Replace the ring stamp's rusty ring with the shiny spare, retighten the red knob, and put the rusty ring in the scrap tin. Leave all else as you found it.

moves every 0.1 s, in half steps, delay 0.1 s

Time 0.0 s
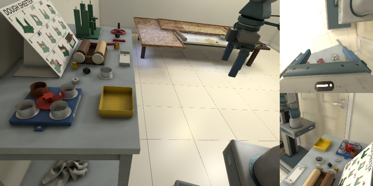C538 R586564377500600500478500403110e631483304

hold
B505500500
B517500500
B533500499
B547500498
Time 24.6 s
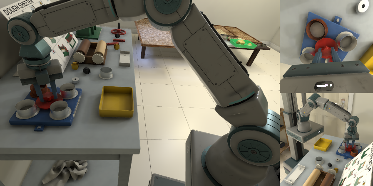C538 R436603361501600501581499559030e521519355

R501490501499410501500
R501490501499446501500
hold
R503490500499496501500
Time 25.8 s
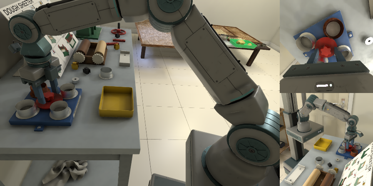C538 R436602361500600500530500595052e522521359

R499500499499578499500e497496489
R500500500499606499500
R500502500500618500500
R500500500500624500500
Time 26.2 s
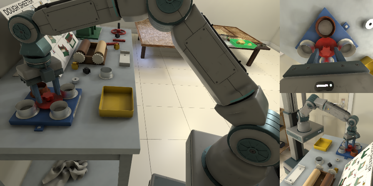C538 R436602361500600500570500571052e522520357

R500500500499624499500
R501500501499624499500
R500500500499624499500
R499500499501626499500
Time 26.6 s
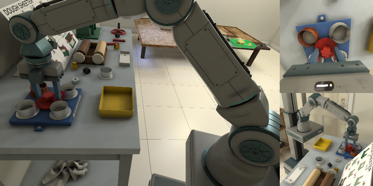C538 R436602361500600500600500490052e520517351

R500500500500626497500
R500500500499626499500
R500500500500624500500
R500500500500624500500
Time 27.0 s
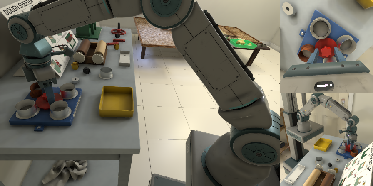C538 R436602361500600500554500416052e519516344

R500500500499624499500
R501500501499626499500
R500502500500626497500
R499500499500624497500
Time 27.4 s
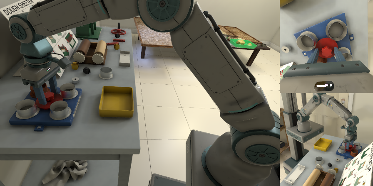C538 R436602361500600500468500405052e517515338

R500500500499624499500
R500500500500626500500
R500500500500626500500
R500502500499624499500
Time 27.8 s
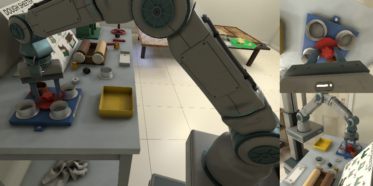C538 R436602361500600500406500466052e515515332

R501502501499624499500
R500500500500624497500
R500500500500626497500
R499502501500626497500
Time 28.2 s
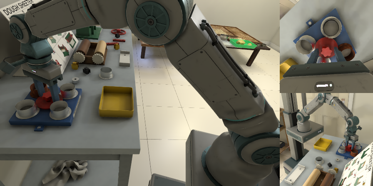C538 R436602361500600500414500552052e513516326

R501502501500624500500
R500500500500624500500
R500500500500618497500
R500500500500586497500
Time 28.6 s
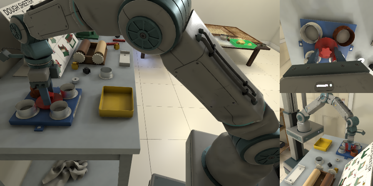C538 R436602361499600500487500599052e511518320

R500500500500548500460
R501500501500518500460
R500500503500506500460
R500502503500500500470
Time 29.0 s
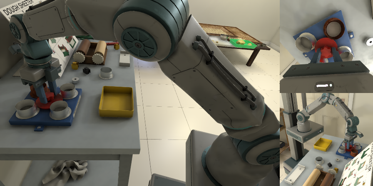C538 R436602361500600500529500596030e509520318

R500502503500494500500
R501502504500466500500
R501500504501432501500
R501500504501402501500
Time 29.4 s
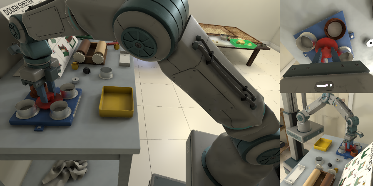C538 R436602361500600500521500598030e509520318

R501500504500386503500
R500500503500378503500
R500500503500376503500
R500500503500376503500
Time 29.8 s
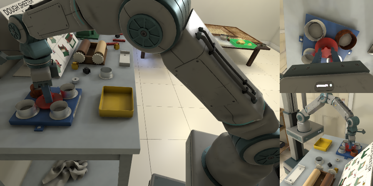C538 R436602361501600500448500586030e511518323

R501498501500378503500
R501498501500378503500
R501498501500376503500
R501498501499376504500
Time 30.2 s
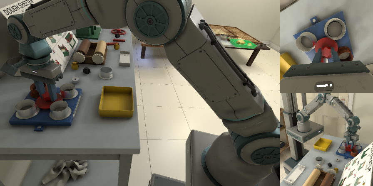C538 R436602361501600500401501515030e513516329

R503498500499376504500
R503496500500376503500
R503496500500376503500
R503496500500378503500
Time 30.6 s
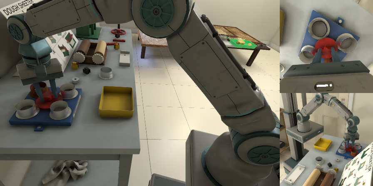C538 R436602361501600500425501434030e515515334

R503496500500378503500
R504496501499376501500
R504496501499376501500e515502539
R504494501499376501500
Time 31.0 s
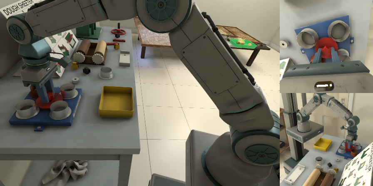C538 R436603361501600501503501400030e517516340

R504494501499378501500
R504494501499378501500
R504494501499376501500
R504494501499376501500
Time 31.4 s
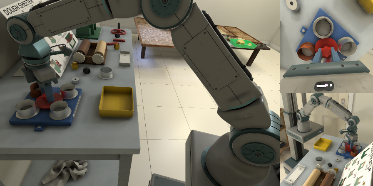C538 R436603361501600501578500438030e519517347

R504494501499378501500
R503494503499378501500
R503492503499376501500
R503492503499376501500
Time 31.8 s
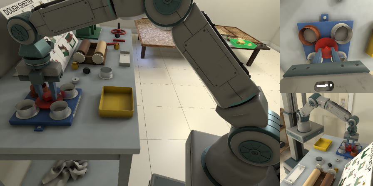C538 R436603361501600501598499520030e520518352

R503492503499380501500
R503486503499394501500
R501480501499414501500
R501478501499448501500
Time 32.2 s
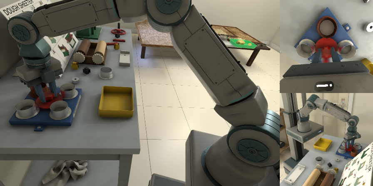C538 R436603361501600500551499586030e522521358

hold
R500500500500496500500
hold
R501496499500502500500
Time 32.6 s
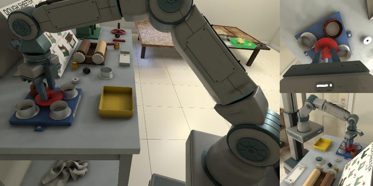C538 R436600361500600500530500595030e523521359

R500486500500510500500
R500472500500520500500
R503452500500534500500
R507442496500548500500
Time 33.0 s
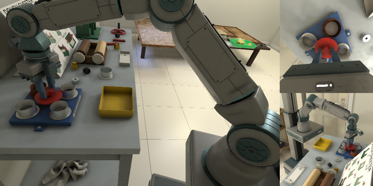C538 R436597361500600500536500593030e523520359

R528448483500564500500
R553464468500576500500
R579480454501586499500
R594494444500592497500
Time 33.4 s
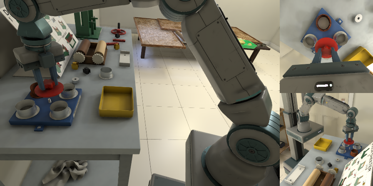C538 R442587358499600500572500569030e529511353

R600500438499596499500
R601502439499596499500
R600504441499598499500
R593514445500596497500
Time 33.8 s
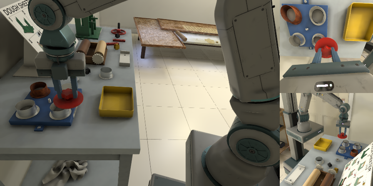C538 R461587345499600500600501509030e544496341

R567538459500586497500
R536566477499574499500
R513582493500562500500
R504580499500552500500
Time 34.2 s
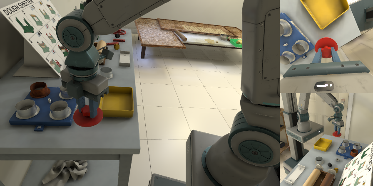C538 R476594336500600500586500449030e552490332

R500562500500536500500
R499542501500520500500
R499526501500508500500
R500518500
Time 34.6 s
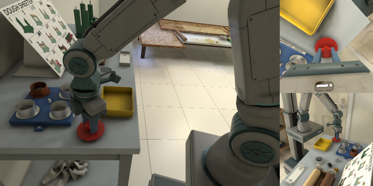C538 R476608336500600500569500427030e545493334

R500512500
hold
hold
R500510500500500500520
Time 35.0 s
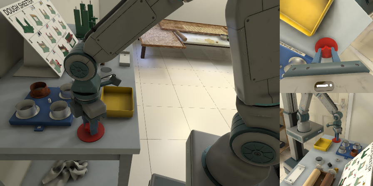C538 R476609336500600500568500427030e544494334

hold
hold
hold
R501488499
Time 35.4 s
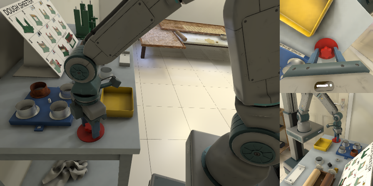C538 R476610336500600500568500426050e543494334

R500472500
R499444501
R494416503500502500500
R473410516500508500518
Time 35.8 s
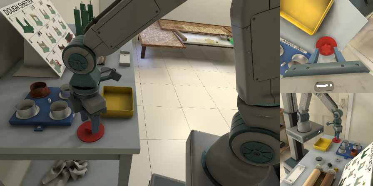C538 R476602337500600500568500426050e547493333

R441428540500518500500
R409460562499528499500
R392484574499534499500e421550546
R388498575500536500500e412562548
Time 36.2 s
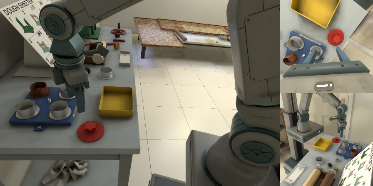C538 R462589346500600500556500417068e545494334

R386502577500536500500
R386502577500536500500
R386502577500536503500
R396504572500534503500
